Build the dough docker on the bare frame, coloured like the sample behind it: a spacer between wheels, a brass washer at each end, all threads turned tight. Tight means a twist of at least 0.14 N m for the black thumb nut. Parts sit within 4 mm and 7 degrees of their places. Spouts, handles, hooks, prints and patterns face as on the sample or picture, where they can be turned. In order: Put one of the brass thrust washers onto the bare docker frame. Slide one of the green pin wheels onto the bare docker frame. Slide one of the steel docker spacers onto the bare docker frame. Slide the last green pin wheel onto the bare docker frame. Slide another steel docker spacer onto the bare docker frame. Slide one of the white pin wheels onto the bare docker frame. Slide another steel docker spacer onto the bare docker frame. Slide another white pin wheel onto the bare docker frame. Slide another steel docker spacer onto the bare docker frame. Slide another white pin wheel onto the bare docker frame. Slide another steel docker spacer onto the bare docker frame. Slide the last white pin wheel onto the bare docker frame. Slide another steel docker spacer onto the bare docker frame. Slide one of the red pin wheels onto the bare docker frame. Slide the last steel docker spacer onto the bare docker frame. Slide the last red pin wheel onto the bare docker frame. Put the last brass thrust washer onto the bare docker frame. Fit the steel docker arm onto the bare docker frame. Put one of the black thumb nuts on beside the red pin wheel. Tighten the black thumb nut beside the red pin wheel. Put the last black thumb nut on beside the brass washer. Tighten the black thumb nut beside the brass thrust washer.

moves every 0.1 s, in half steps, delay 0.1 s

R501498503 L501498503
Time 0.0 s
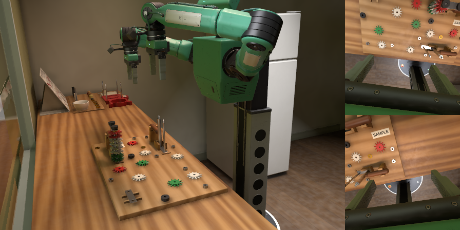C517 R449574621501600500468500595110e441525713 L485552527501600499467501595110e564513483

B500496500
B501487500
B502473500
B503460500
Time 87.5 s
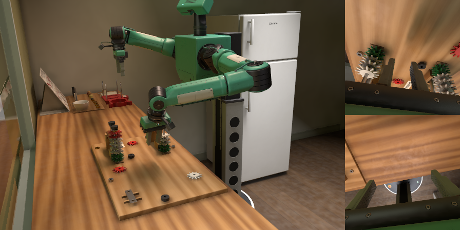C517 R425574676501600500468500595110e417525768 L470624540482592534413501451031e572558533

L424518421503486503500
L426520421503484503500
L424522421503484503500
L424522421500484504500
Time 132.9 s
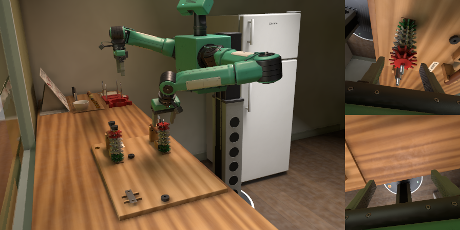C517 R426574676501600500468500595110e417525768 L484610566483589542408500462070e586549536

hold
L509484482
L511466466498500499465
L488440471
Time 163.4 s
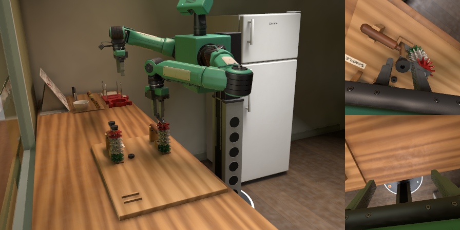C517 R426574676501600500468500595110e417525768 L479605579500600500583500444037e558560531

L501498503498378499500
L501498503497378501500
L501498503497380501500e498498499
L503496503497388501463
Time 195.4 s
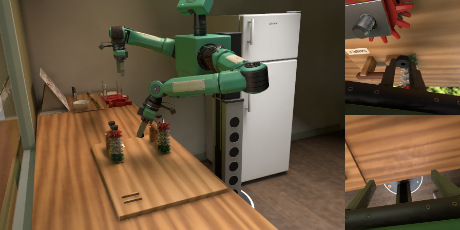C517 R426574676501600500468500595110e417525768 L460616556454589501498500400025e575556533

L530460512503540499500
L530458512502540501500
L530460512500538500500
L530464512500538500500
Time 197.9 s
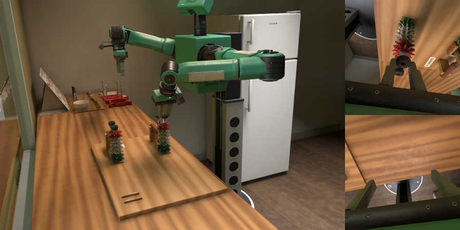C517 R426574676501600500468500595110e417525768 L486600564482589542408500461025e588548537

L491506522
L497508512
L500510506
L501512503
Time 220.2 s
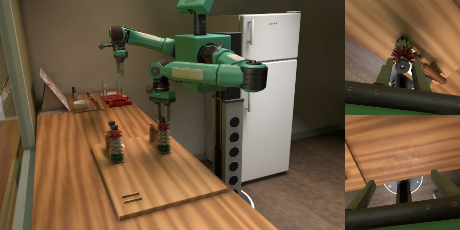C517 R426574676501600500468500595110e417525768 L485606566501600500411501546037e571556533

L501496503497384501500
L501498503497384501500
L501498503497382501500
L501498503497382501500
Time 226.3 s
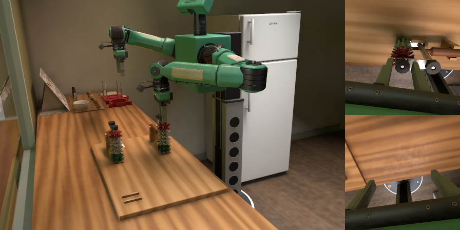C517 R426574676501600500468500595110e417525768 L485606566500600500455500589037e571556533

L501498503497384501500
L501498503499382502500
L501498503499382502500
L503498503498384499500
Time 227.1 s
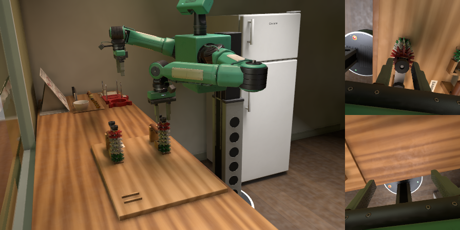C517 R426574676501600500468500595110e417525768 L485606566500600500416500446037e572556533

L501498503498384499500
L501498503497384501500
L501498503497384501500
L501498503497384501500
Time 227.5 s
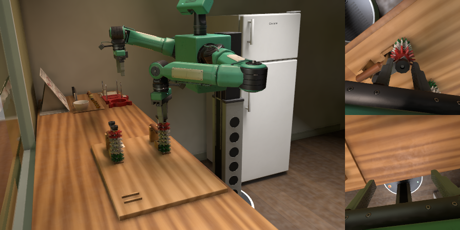C517 R426574676501600500468500595110e417525768 L485606566500600500484500401037e572556533

L501498503498382499500
L501498503498382499500
L501498503498384499500
L501498503497384501500
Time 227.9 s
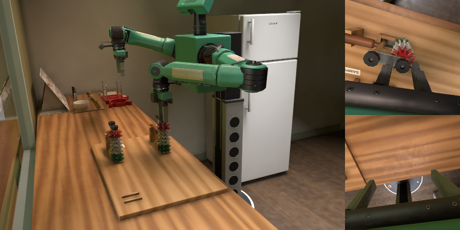C517 R426574676501600500468500595110e417525768 L485606566500600500563500422037e572556533

L501496503497384501500
L501496503498384499500
L501498503498390499463
L501498503498428499500
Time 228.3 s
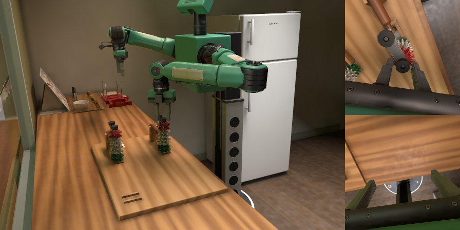C517 R426574676501600500468500595110e417525768 L485606566500600500600500493037e572557533

hold
hold
hold
hold
L503498503500546500500e496496499
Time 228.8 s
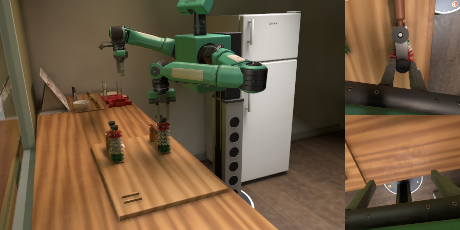C517 R426574676501600500468500595110e417525768 L485606566500600500599500515026e571557533

L503498503502592501500
L501498503502614501500
L501498503503616499500
L501498503503616499500
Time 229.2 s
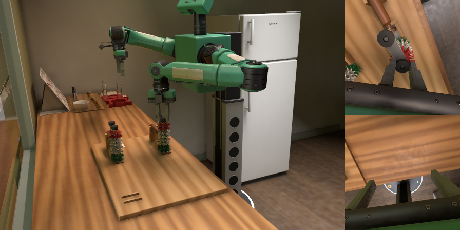C517 R426574676501600500468500595110e417525768 L485606566500600500589500454026e572556533

L501498503502616501500
L501498503502616501500
L503498503502616501500
L501498503503616499500
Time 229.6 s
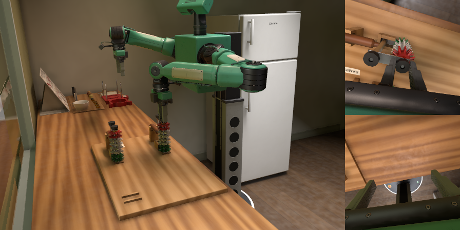C517 R426574676501600500468500595110e417525768 L485606566500600499526499403026e572556533

L501498503503618499500
L501498503503618499500
L503498503504616500500
L503498503503616499500e496496499
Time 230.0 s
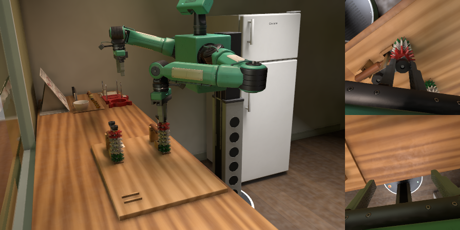C517 R426574676501600500468500595110e417525768 L485606566500600499446499416026e572556533

L503498503503616499500
L503498503503616497500
L503498503501616496500
L504498501501616498500
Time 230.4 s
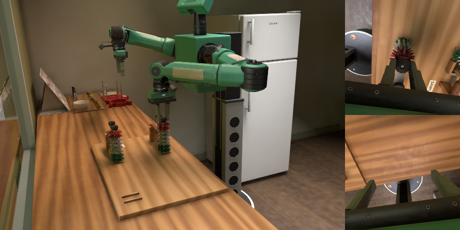C517 R426574676501600500468500595110e417525768 L485606566499600500401499484026e572556533

L504498501501616498500
L503498503501616498500
L501498503501610498500
L501498503501570498500
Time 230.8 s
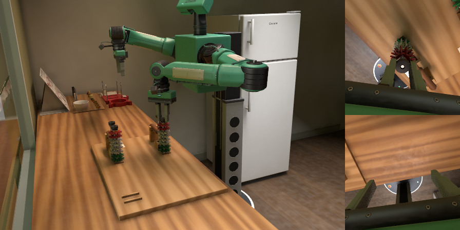C517 R426574676501600500468500595110e417525768 L485606566499600500421499562026e572556533

L501498503499528497500
hold
hold
L503498503500544500500
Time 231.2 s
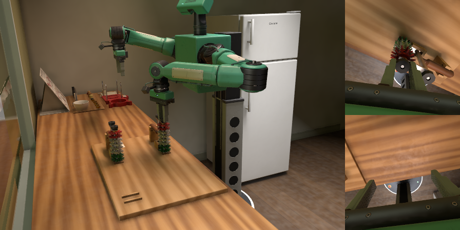C517 R426574676501600500468500595110e417525768 L485606566500600500436500577026e572556533

L503498503500582500500
L501498503500566500500
L501498503
hold
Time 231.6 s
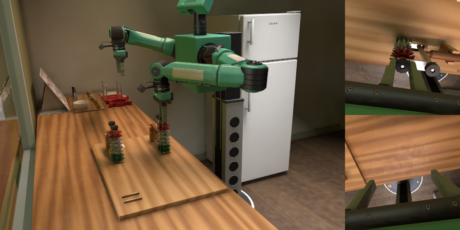C517 R426574676501600500468500595110e417525768 L485606566500600500470500595026e572556533

hold
L503498503500502500516
hold
hold
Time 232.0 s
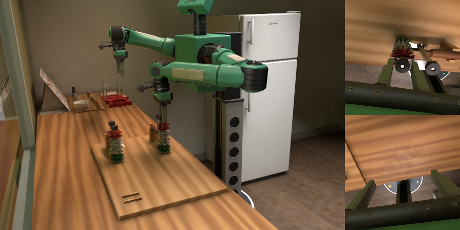C517 R426574676501600500468500595110e417525768 L485606566500600500471500596042e572556533

hold
L501486503498496499500
L501466503498488499500
L505448493500478500500
L511436477500468500500
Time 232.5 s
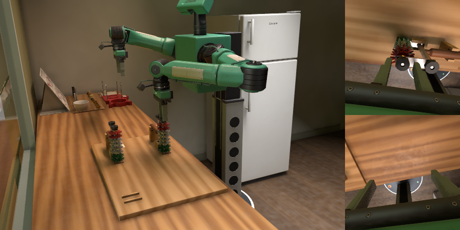C517 R426574676501600500468500595110e417525768 L485602566500600500466500594042e572555533

L521434459500464500500
L526440444500462500500
L532448435498462499500
L533450431498462499500
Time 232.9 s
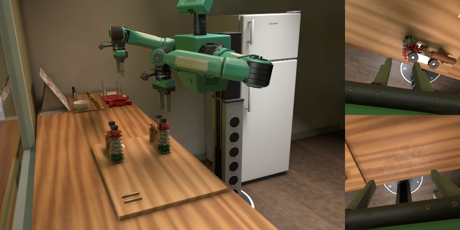C517 R426574676501600500468500595110e417525768 L489590556500600500443500582042e579550534

L530456439500466500500
L523466453500474500500
L515478472498484499500
L506488490498492499500
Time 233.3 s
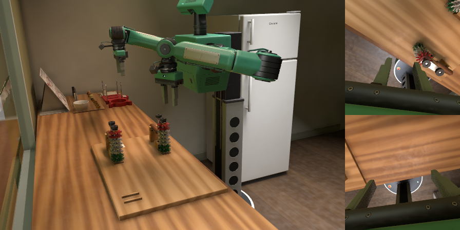C517 R426574676501600500468500595110e417525768 L495582543500600500426500568042e585547536

hold
hold
hold
hold
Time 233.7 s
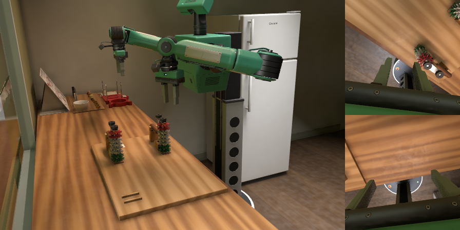C517 R426574676501600500468500595110e417525768 L495581543500600500425500566042e585547536

hold
hold
hold
hold
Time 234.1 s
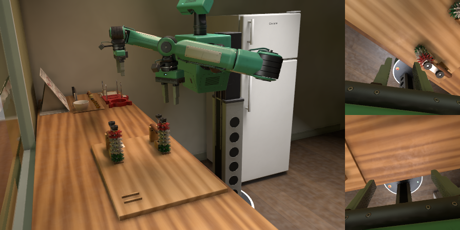C517 R426574676501600500468500595110e417525768 L495581543500600500425500566042e585547536

hold
hold
hold
hold
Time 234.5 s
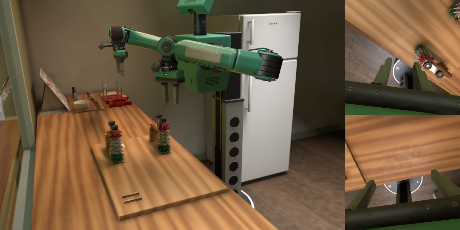C517 R426574676501600500468500595110e417525768 L495581543500600500425500566042e585547536

done
